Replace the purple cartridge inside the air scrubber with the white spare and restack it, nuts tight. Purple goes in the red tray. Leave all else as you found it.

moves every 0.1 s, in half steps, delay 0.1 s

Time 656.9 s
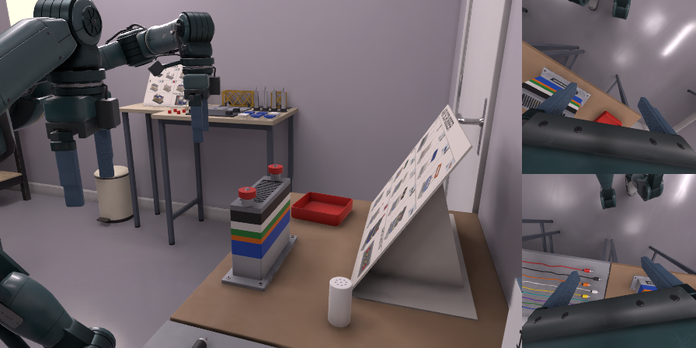C518 R440549383500600500498500600110e418527318 L467547463501600499497501600110e420501522

hold
B501501499
B504505497
B509510494
B513515492
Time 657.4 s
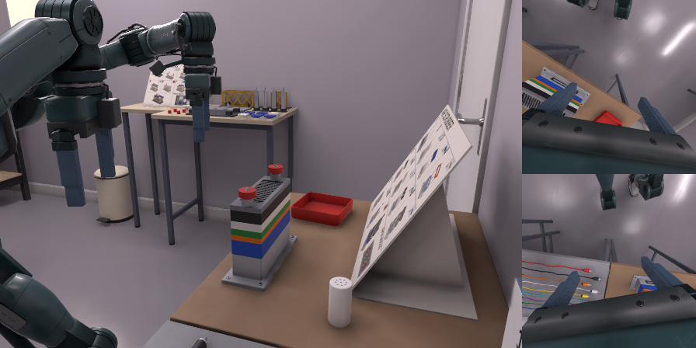C518 R441549383500600501498499600110e418527318 L469547464501600500497500600110e421501522

B517519489
B521523486
B524526484
B527529483
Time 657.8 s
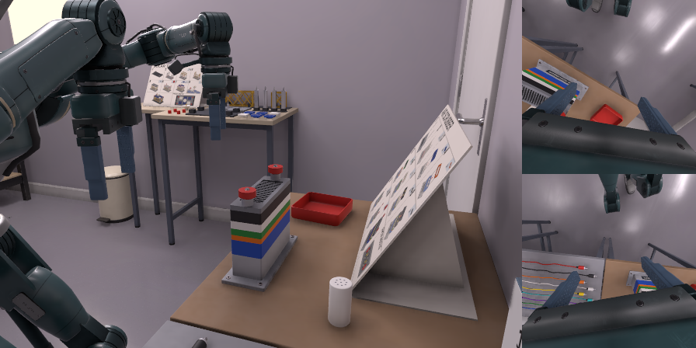C518 R449549390500600500503500600110e423527326 L480547469501600500502500600110e436501530

B529532481
B530534479
B531535479
B532535479
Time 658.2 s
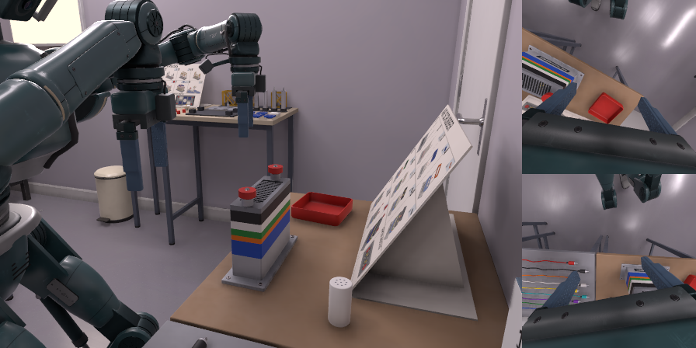C518 R458549398500600500508500600110e428527334 L493547475501600499507501600110e450501537

B533535479
B532535479
B530534480
B528531481
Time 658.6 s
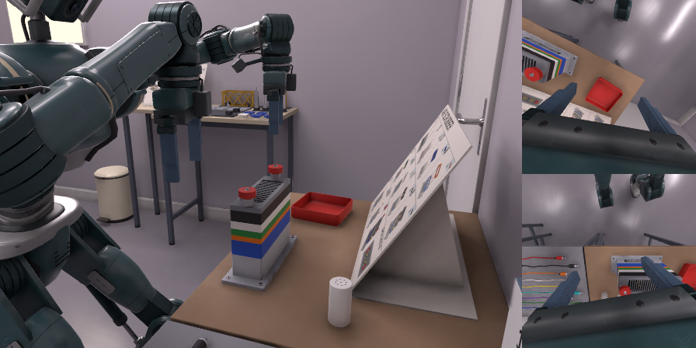C518 R470549406500600500515500599110e436527345 L511547481500600499514501599110e472501546

B526528483
B523525485
B520522487
B516518489
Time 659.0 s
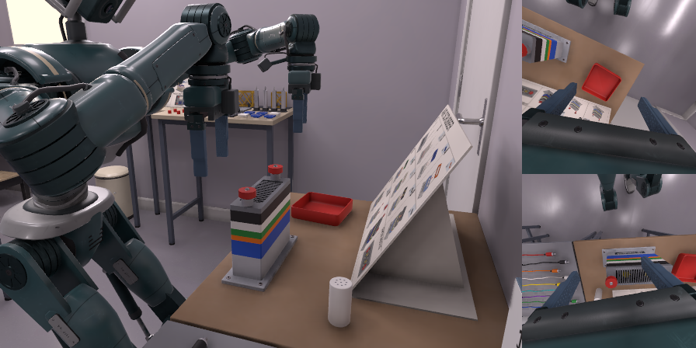C518 R480549413500600500520500598110e443527353 L524547485500600499519501598110e489501552

B512514491
B508509494
B504504498
hold
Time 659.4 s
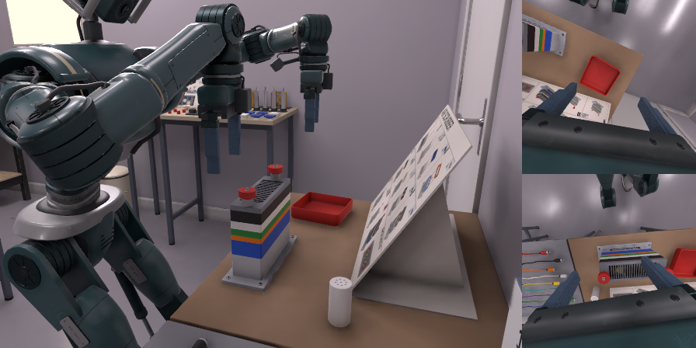C518 R484549415500600500522500598110e447527357 L530547487500600499521501598110e499501555

hold
hold
hold
R501498498500510500460e497488498 L499500494500490500460
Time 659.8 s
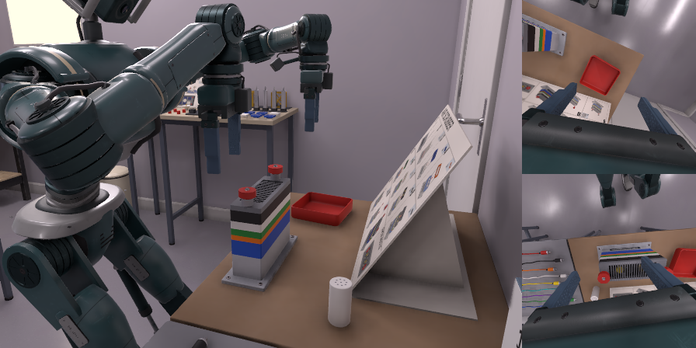C518 R484549415500600500522500598110e447527357 L530547487500600499521501598110e499501555

R502498497500522500460e491472492 L493498488500476500460
R505496496500540500460e483458489 L488496478500458500460
R506494494500556500460e480448490 L483494470500442500460
R507492493500566500462e478438493 L482492465500432500460
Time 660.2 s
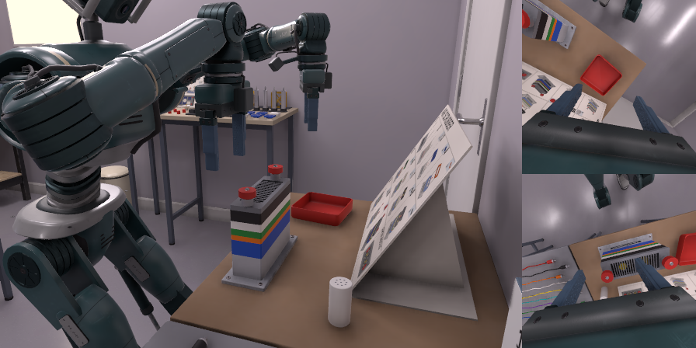C518 R485548414500600500544500590085e445521356 L528546483500600499497501600088e499500553

R508492491500570500500e480448494 L482492465501426498500
R508490491501572498500e487466499 L480492464501424498500
R510492492501574498500 L480494461500424500500
R510492492500574500500 L482494462500424500500
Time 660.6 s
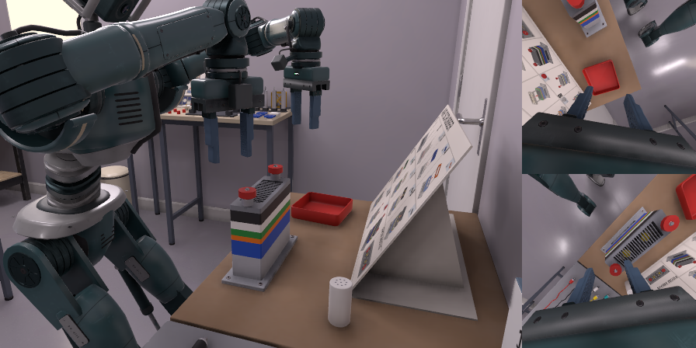C518 R487546412501600500584500554051e441510355 L524545475501600500443500582052e499496547

R510492492500572500500 L482492462500424500500
R507490493500572500500 L479492463500424500500
R507492493500572500500 L479494463500426500500e492476469
R508492491500572500500 L480494464498426499500
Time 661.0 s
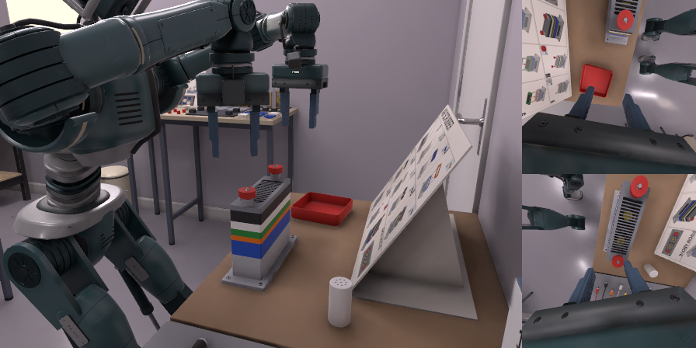C518 R489544410500600500600500493052e441508355 L519543465500600501405500531052e498491537

R510492492500574500500 L482492462498424499500
R510492492500574500500e496484502 L482492462500424500500
R508492491500572500500 L482492462500424500500
R507494493500572500500 L480492464501424498500
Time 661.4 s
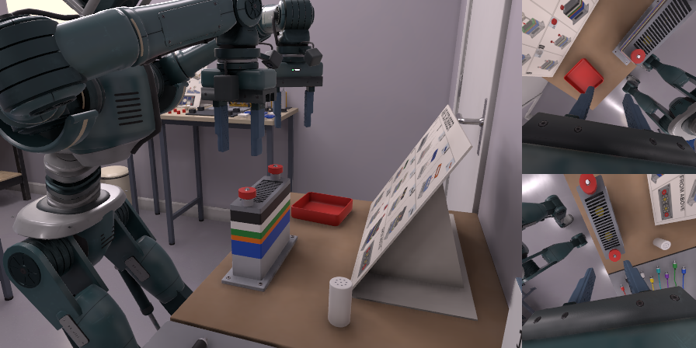C518 R491543408500600500581500441052e440505355 L515541457500600500404500473052e496487529

R507496493500574500500 L479494463501424498500
R507498493500574500500 L480494461500424500500
R506500494500572500500 L482492462498424499500e480476464
R505502496498572499500 L480494464498426499500e478476464
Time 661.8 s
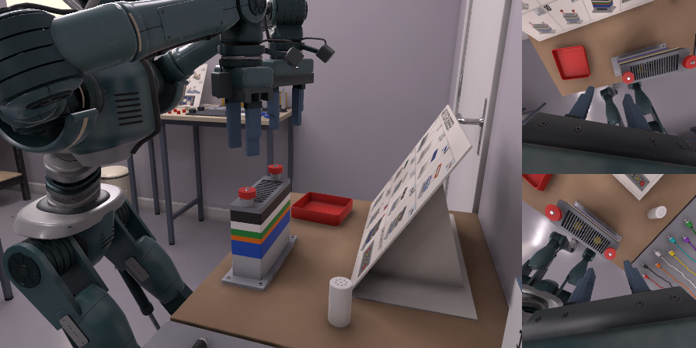C518 R493542407500600500542500409052e440505355 L511540449500600501429500429052e494484523

R502504497498572499500 L481498467500426500500
R502506497500572500500 L485504471500424500500
R504508498500572500500e496490500 L488512478500424500500
R503508499500568500500 L493518486500430500500
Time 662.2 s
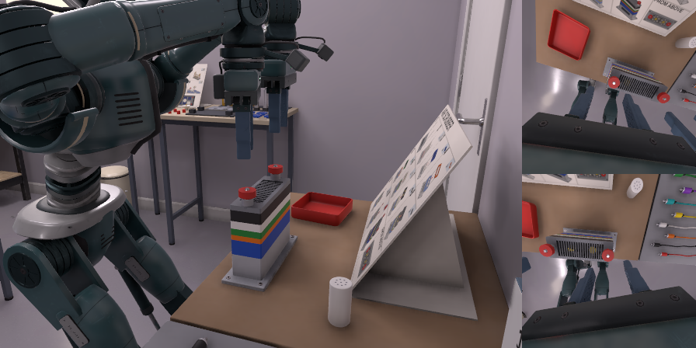C518 R493543406500600500488500401052e439504355 L507540442500600500480500402052e489480515

R500508500500562500500 L495522490501436498500
R500508500500546500500 L497520493501452498500
R500506500500528500500 L499516497500470500500
R500508500500514500500 L499512502498486499500
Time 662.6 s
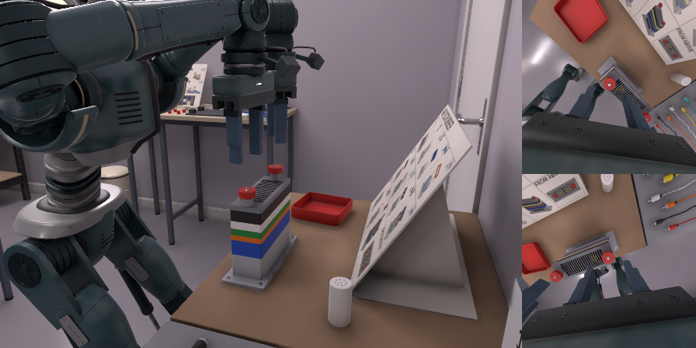C518 R494545406500600500449500414052e439503355 L506544440500600500522500403052e487478512

R500510500 L499512502500496500500
R500508500 L502508501
R500506500 L500506500
R500504500 L500504500
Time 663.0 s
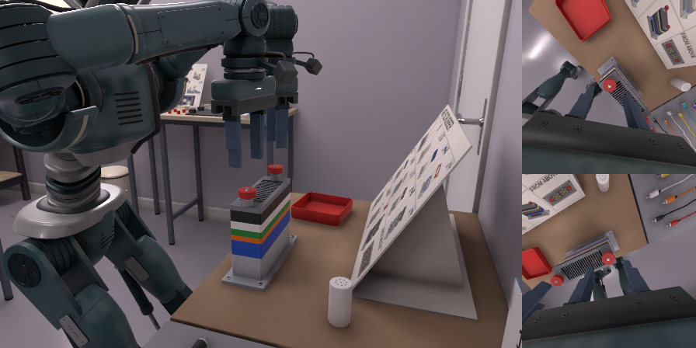C518 R494547406500600500446500416052e439503355 L506547440500600500526500404052e488479512

R500504500 L500504500
hold
hold
hold
R502514501 L498514499
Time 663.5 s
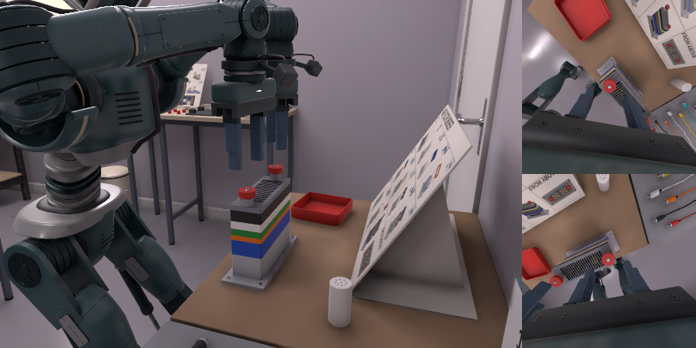C518 R494547406500600500446500416052e439504355 L506547440500600500526500404052e488479512

R501532503500500500492 L498530496498500499492
R502550504500502500500 L498546496
R502556504 L498552499
R501546503 L498544499
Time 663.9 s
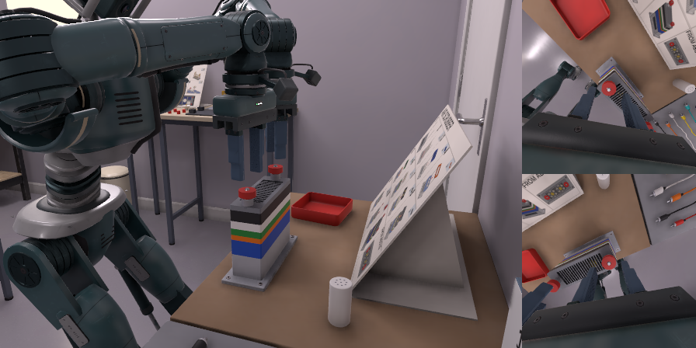C518 R494556407500600500445500416044e440507354 L506555440500600500526500403044e490482511

R500530500 L498528499
R500514500501500498500 L500512500
L500504500
hold
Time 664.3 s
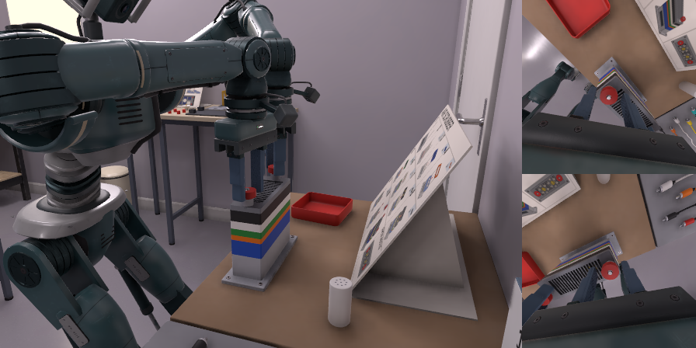C518 R494561407500600500445500416044e440509354 L506560440500600500526500404044e490484510

R500498500500500500477 L500500500500500500476
hold
hold
hold
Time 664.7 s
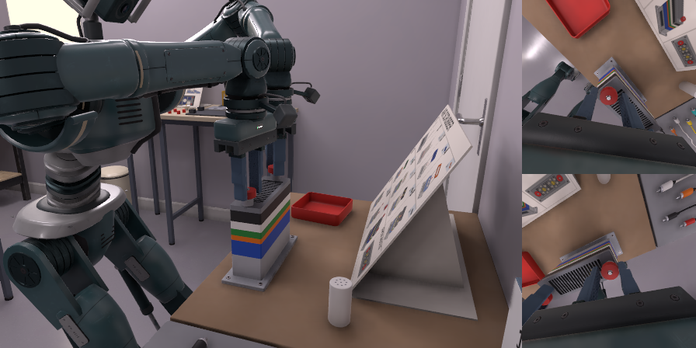C518 R494561407500600500445500416029e439509354 L506560439500600500526500404034e490484510

hold
hold
R501500503500492500491 L500500500500494500500
R501500503500454500500e500498500 L500500500500454500500
